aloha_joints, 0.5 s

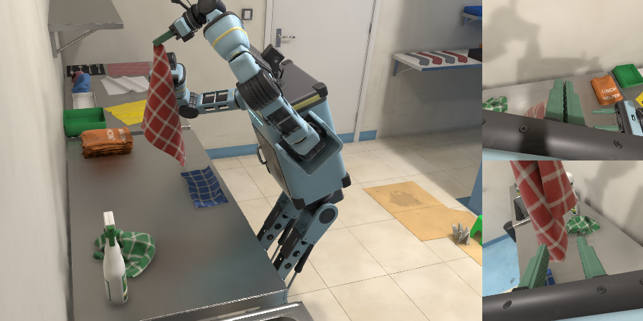R joints 86 34 -22 110 97 -76 -8, 487 -104 1268, 25 91 -34, 96 -27 -2, 40. L joints 157 21 -75 75 -90 85 40, 516 56 1504, 77 -31 -55, -38 -93 0, 2. Torso joints 450. Base. Camera 737 1601 1887, -28 -84 -46, -95 30 3
[2.744, 0.360, -1.307, 1.302, -1.572, 1.479, 0.693, 0.02, 1.494, 0.596, -0.386, 1.926, 1.697, -1.328, -0.144, 0.36, 0.450, 0.000, 0.000, 0.000]

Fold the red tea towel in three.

[2.764, 0.277, -1.325, 1.256, -1.687, 1.599, 0.856, 0.03, 1.554, 0.610, -0.431, 1.944, 1.614, -1.345, -0.038, 0.36, 0.450, 0.000, 0.000, 0.000]
